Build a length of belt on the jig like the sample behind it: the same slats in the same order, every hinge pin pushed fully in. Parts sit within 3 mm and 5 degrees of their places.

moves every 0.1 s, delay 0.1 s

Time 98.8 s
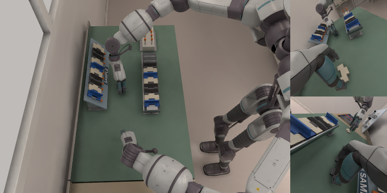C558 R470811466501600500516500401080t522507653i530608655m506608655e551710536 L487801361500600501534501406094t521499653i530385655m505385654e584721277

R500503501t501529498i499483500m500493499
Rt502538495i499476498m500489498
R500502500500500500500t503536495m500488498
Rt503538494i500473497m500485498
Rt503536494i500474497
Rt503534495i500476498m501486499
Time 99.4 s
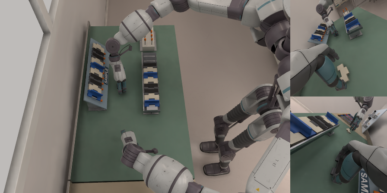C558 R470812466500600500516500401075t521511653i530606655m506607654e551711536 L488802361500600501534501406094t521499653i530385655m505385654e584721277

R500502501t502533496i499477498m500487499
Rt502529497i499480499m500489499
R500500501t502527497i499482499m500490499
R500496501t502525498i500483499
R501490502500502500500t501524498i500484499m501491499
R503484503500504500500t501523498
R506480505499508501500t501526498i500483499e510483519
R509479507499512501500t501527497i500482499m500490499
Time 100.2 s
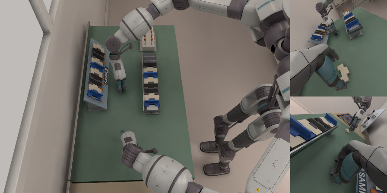C558 R470808467500600500514500401076t522510653i530606655m506607654e552708539 L487801361500600501534501406094t521499653i530385655m505385654e584721277

R511479510499516501500
R514482511499518500500t501528497
R514483512499519500500
R514481511499519501500e523476527
R514481511499519501500e523474525
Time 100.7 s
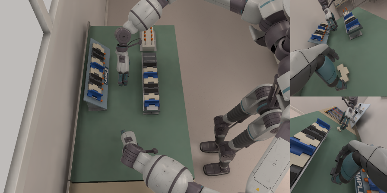C558 R475799471499600500489499401076t522510653i530606655m506607654e562698554 L487802361500600501534501406094t521499653i530385655m505385654e584721277

R514481511498519501500e522473522
R515483512498519500500
R514482512499519501500e522475519
R515484512499519501500e524481519
R517488513499519500500e524488518
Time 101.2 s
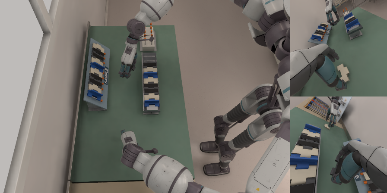C558 R483789478496600498452497412076t521510653i530606655m506607654e573684565 L487801361500600501534501406094t521499653i530385655m505385654e584721277

R517490514499519500500e526494519
R519494514499519500500e529505521
R520498515499519501500e532515522
R518498516500519501500e531516520
R519500516500519501500e529515517
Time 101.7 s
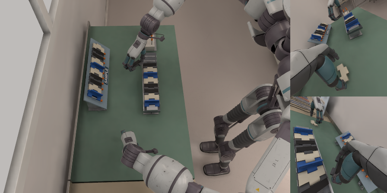C558 R492784485495600498426494433076t521510653i530606655m506607654e588683576 L488802361500600501534501406094t521499653i530385655m505385654e584721277

R520501516499520501500e528514515
R520500516499520501500
R519499516499519501500
R519500516500519501500
R519501516500519501500
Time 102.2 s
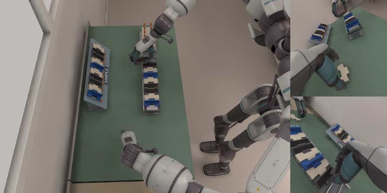C558 R502784493492600498407492463076t521510653i530606655m506607654e603690584 L487801361500600501534501406094t521499653i530385655m505385654e584721277

R519503514499518500500
R517505512499516500500
R513507508500512500500
R508509504500509500500
R504509501
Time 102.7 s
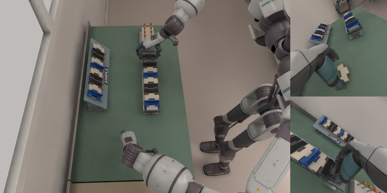C558 R511785500491600499401491491076t521510653i530606655m506607654e611694587 L487801361500600501534501406094t521499653i530385655m505385654e584721277

R502506500501502500500
R501503499
hold
hold
hold
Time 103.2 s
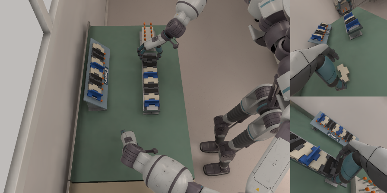C558 R512788501491600500400491497076t521510653i530606655m506607654e610695587 L487801361500600501534501406094t521499653i530385655m505385654e584721277

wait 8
R501501499499500501500 L500503500
R503502498 L499508500
R503503498 L499515500500500499500
R501503499 L499519500t500498500i500502500m500502500
R499503500 L499520500t500495500i500505500m500506500
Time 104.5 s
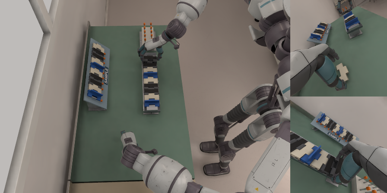C558 R513789500490599500401490497076t521510653i530606655m506607654e611696587 L487805361500600501534500406094t521499653i530385655m505385654e584723278

R499504500 L499519500t500492500i500508500m500509500
R498503500 L500514500t500489500i500510500m500511500
R498504500 L501508500t500495500i500505500m500505500
R498504500 Lt499500500i499500500m500500501
R500505500t502527497 L501503500t500486500i499508500m500504500
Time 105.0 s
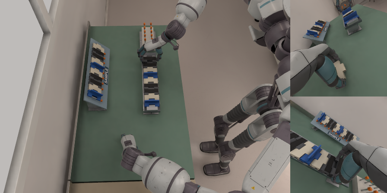C558 R512791500490599499401490497076t521510653i530606655m506607654e610696587 L487812361500600501534501406079t521492653i530393655m505393654e584727279

R500504500e497498499 Lt502471498i500518499m501509499
R500504500 Lt503460494i500525497m501513498
Lt503462495i500524498
Lm500514498
Lt503466496i499522498m500513499
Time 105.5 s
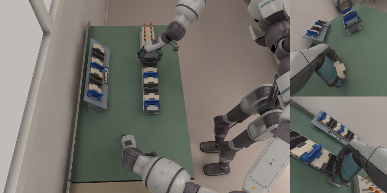C558 R513793500490599500401490497076t522510653i530606655m506607654e609696586 L487812361500600501534500406076t521490653i530394655m506394654e584727279

Lt502468496i500521498m500512499
Lt502471497i500519499m500511499
Lt502472497i500518499m500510499
Lt502473498i500517499
Lt502474498
Rt502521498i499486499m500493499 Lt502475498i500516499m500509499
Rt500507500i500495500m500497500 L500501499e499496500
R500500500t500499500i500501500m500501500 L500497500t502474498
L501489505500499500500
R500499500i500501500m500501500 L502482512500497500500
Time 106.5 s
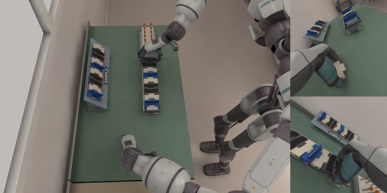C558 R513793500490599500401490497079t522508653i530607655m506608654e609696586 L487812362501600501534500406076t521491653i530394655m506394654e583726279

R500496500t500499500i500501500m500501500 L504475523500494500500
R500492501t500498500i500503500m500503500 L506474532501492500500
R497487504t500493500i500507500m500507500 L507473542501490501500e492486502
R494482510t500493500i500507500 L509474547501488501500
R489478519500500499500t500495500i500504500 L509473551501487501500
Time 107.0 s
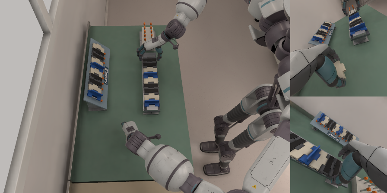C558 R512789501490599500401490497089t522503653i530613655m506613655e610695587 L490799377500600501546501411076t522491653i530394655m506394654e581720279

R484477527500500498500 L510474552501487501500
R479477536500501498500 L509473552501487501500
R475479541500500498500 L509475552501487501500e480498519
R473480545500500498500 L509478552501487501500
R472480545500500498500 L510482553501487501500
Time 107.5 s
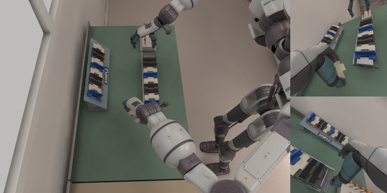C558 R502777518493600500400493497095t521500653i530615655m506615655e617691589 L494785404498600502566503425076t522491653i530394655m506394654e573717286

R473481545500500498500 L510488555501487501500
R473481545500500498500 L510493556501487501500e473514539
R474481544500501498500e496492499 L510497557501487501500e473515544
R475483541500501498500 L510499557500487501500e474516549
R479488534501500499500 L510499558500487501500e476517553
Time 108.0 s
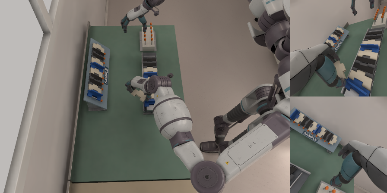C558 R488768541497600499400497498095t521500653i530615655m506615655e618689589 L499781432496600502582505442076t522491653i530394655m506394654e560723304

R485495525501500499500 L511500558501487501500e478517556
R491499515 L511501557501487501500e480517559
R495500508 L511500557500487501500e482514562
R499501503 L510499557500487501500e484512565
L511500558500487502500e488510567
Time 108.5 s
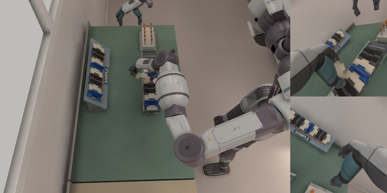C558 R482765550499600500400499497095t521500653i530615655m506615655e615687588 L503780462494600502593506463076t522491653i530394655m506394654e548732333

L511501558500487501500e492510568
L511500558500487501500e496507569
L510501557500487501500e499506570
L511503556501488502500e499495568
L510506552500488502500e500487563
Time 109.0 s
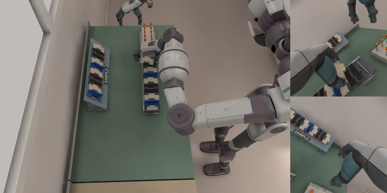C558 R482766550499600500400499498095t521500653i530615655m506615655e615687588 L508780492493600502599507486076t522491653i530394655m506394654e544736369

L508509546500489502500e505491557
L507514534500492501500e509503544
L505517522501494500500e509508528
L502512510e506506514
L500507503e503504505
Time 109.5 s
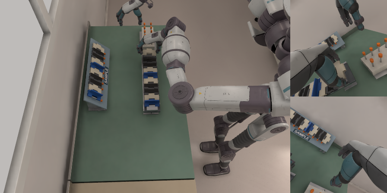C558 R482766551499600500400499498095t521500653i530615655m506615655e615687588 L512787511491600501600509502076t522491653i530394655m506394654e547735395

L500504499500500501500
hold
hold
hold
hold
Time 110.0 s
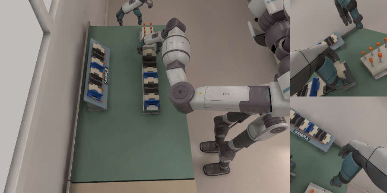C558 R482766550499600500400499498095t521500653i530615655m506615655e615687588 L512788511490600501600510503076t522491653i530394655m506394654e548736396

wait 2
L502504499
L504508499
L503509499
L501505499
L500503500
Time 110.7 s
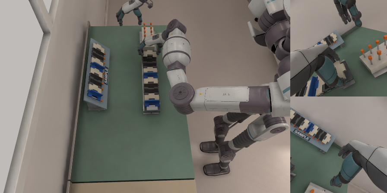C558 R482766550499600500400499498095t521500653i530615655m506615655e615687588 L513790511491600501600509502076t522491653i530394655m506394654e548737395

L499503500500500499500
L498504500
L497503500
L498504500
L499504500
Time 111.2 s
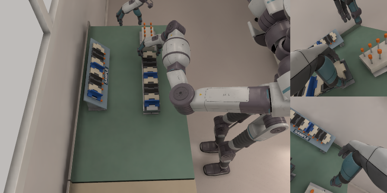C558 R482766550499600500400499498095t521500653i530615655m506615655e615687588 L512792511491600501600509503076t522491653i530394655m506394654e549738395

L501504500
L501504500
hold
hold
hold
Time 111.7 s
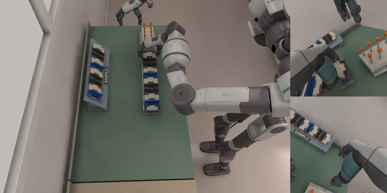C558 R482765550499600500400499498095t521500653i530615655m506615655e615687588 L512794511491600501600509503076t522491653i530394655m506394654e549739395

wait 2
Ri499501500m500499500
Rt500497500i498504500m500483497
Rt500492500i495509500m500460481
Rt500488499i493510499m502446455
Rt500489499i494509498m503458449
Rt500494499
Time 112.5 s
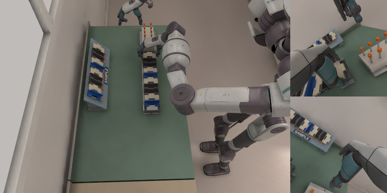C558 R482766550499600500400499498087t521492653i525625655m506575634e615687588 L512794511491600501600509502076t522491653i530394655m506394654e549739395

hold
Rm500498492
Rm500500494
Rm500500495
Rt500503501i500499500 Lt502475498i499516499
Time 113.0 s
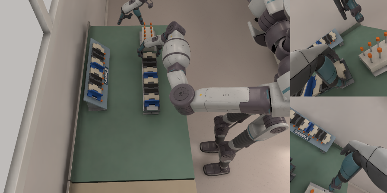C558 R482766550499600500400499498084t521486652i522628653m508554595e615687588 L512794511491600501600509502076t522491653i530394655m506394654e549739395

R500500499500499500500t500508501i500496501 Lt501488500i500508500m500504500
R500500497500497500500t500512501i500493501 L500500500t500501500i501500500m500500501
R500501494500493500500t500512500i499494500 Li500499500m500499500
R501501490500489500500t499511500i499494499 L500500500i500499500m500499500
R502501486500486500500t500511500i500496498 L500498500t500500499i500499500m500499500
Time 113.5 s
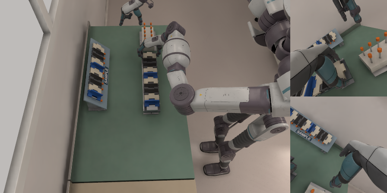C558 R482766549499600500400499493067t522498653i522616656m509554593e615687588 L512794511491600500600509503079t522493653i531393655m506393655e549739395

R503501483500483500500t500511500i500497498 L500494500t500501500i500499500m500499500
R503502481500481500500t500511500i500496499 L499489497500501500500t500505500i500495500m500495500e495492497
R503502481500481500500t500511500i500493500 L497484492500502500500t500508500i500492500m500492500e492489490
R503502481500481500500t500511500i500490500 L493480484500505500500t500505500i500494500m500494500
R503502481499481499500t500509500i500489500 L489480474499509499500
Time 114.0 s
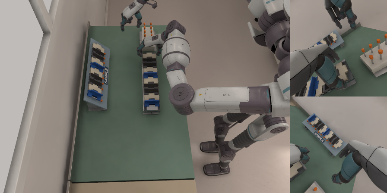C558 R484766541498600500407499463047t521514653i521609655m509554593e613687588 L512790509491600501600509501089t521497653i530388655m506388655e547736394

R503502481499481499500t500509500i500489500 L484481464499513499500
R503502481500481500500t500508500i500489500 L481483456499516499500i499500500e488484441
R503502480500480500500t500508500i501489500 L479485452499517499500e490482435
R503501480500480500500t500508500i501489500 L479484450500518498500e494482434
R503503482500481499500t500509500i501489500 L479486450500518498500e499484435
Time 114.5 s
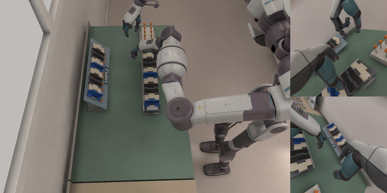C558 R485767531498600500425499434025t521528653i522592655m509554593e608688586 L504780491491600501597509478094t521500653i530385655m506385655e542729369

R503502482500481499500t500498500i500498500 L478485450499518499500e502482437
R503502481500481499500t501509498i501489498m500500498 L479485450499518499500e505481441
R503502481500481500500t500499500i500498500m500501500 L479486450499517498500e508481443
R503502481500481500500t500503500i500496500m500500501 L478485450500517498500e510480447
R503502482500481499500t500499501i500502501m500500501 L478485450500518498500
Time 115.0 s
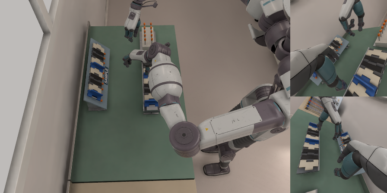C558 R487768521499600500452499412010t522536652i523579654m509554592e600690582 L494773465493600501585506448094t521500653i530385655m506385655e543720337

R503502481500481499500t501512497i502487497m500500498e480500490 L478486450500518498500
R503502481500481500500t500500501i500499500m499500500e479500489 L478485450499518498500
R503502482500481500500t500503499i500497499m500500501e480501489 L478485450499517499500
R503502481500481499500t499496501i499506501e478502487 L478484451500517499500
R503503481500481499500 L478487450499518498500
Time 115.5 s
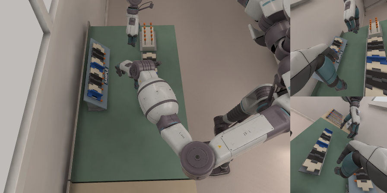C558 R489769511498600500485500401006t522539653i524576654m508554593e590690577 L483764439495600502564504424094t521500653i530385655m506385655e550709314

R502502481500481500500 L477485450499518498500
R502501483500483500500i500501501 L477485450499518498500
R502502486501485499500 L478486451499517498500
R502501490501489499500 L479485452499517499500
R501501494500493500500 L479485451499518499500
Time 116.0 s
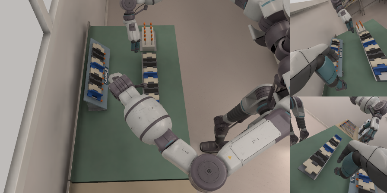C558 R490770502499600500517500402009t521538653i523579655m509554593e581692571 L472757413498600502537502407094t521500653i530385655m506385655e555707304

R501501497 L479487452499518499500e498495502
R501500499500499500500 L480488455498516498500e495492506
L483490461498514499500e494493508
L487496469498511499500e494496509
L491500479499508499500e495497507
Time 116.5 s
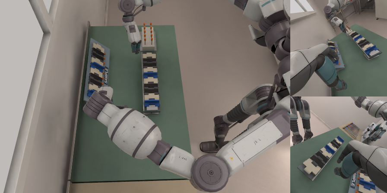C558 R491770500499600500524500403008t521538653i524579655m509554593e579692570 L462750390499600502508502400094t521500653i530385655m506385655e555705304

L494502489499504499500
hold
hold
L500500500499500500500
hold
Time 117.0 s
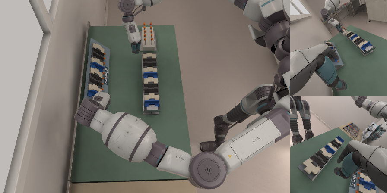C558 R491770500499600500524500403008t521538653i524579655m509554593e579692570 L460750384500600501500501400094t521500653i530385655m506385655e553704306

hold
hold
hold
B499498501
R500500500 B497495503
B495492505
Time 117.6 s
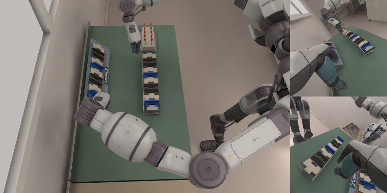C558 R491770500499600500524500403008t521538653i524579655m509554593e579692570 L460750383500600500501500400094t521500653i530385655m506385655e554704307

B494488506
B492485507
B490482510
B489479512
B488476513
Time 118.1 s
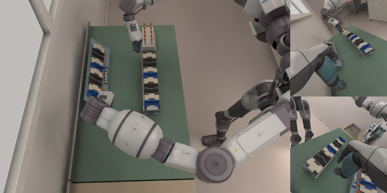C558 R492770503499600500527500404008t521538653i524579655m509554593e579692574 L465750386500600500503500400094t521500653i530385655m506385655e560704311

B486473514
B484471516
B483469517
L501499501 B482467518
B481464519
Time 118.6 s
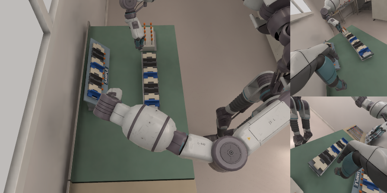C558 R495770509499600500532500405008t521538653i524579655m509554593e577693584 L474750390500600500509500400094t521500653i530385655m506385655e573704320

B481462520
B480461521
B479461522
B479460522
B479459522
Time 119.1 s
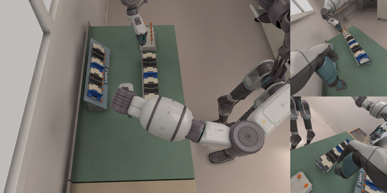C558 R499771517499600500539500408008t521538653i524579655m509554593e575693598 L487750397500600500516500401094t521500653i530385655m506385655e590704334

B478458522
B478458523
B478458522
B479459522
B479460522
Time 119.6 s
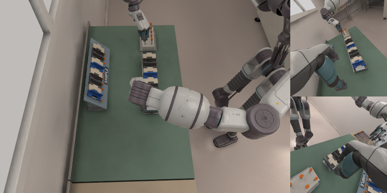C558 R502770526499600500546500411008t521538653i524579655m509554593e571693613 L500750405500600500524500403094t521500653i530385655m506385655e607704351

B480461522
B480462520
B481464519
B482466518
B483468518
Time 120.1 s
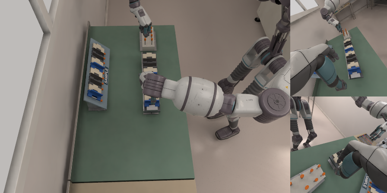C558 R504770534499600500553500415008t521538653i524579655m509554593e566693626 L511750414500600500531500405094t521500653i530385655m506385655e622704368

B484470517
B485472515
B487475513
B488478512
B490481511
